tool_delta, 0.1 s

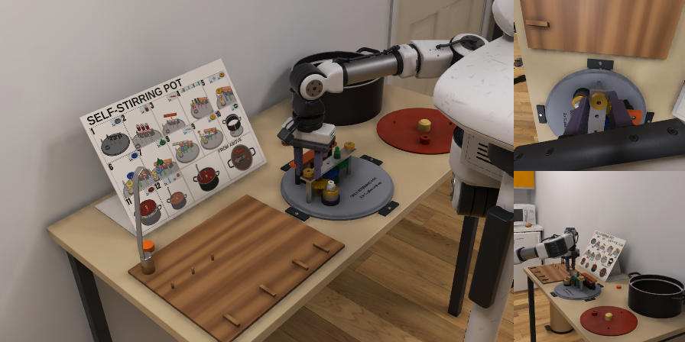R 78 734 1122, -1 100 0, -90 -1 44, 33. Base. Camera 835, -3 54 84, 100 6 0

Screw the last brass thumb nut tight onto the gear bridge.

R500500500500500441500 B500500500
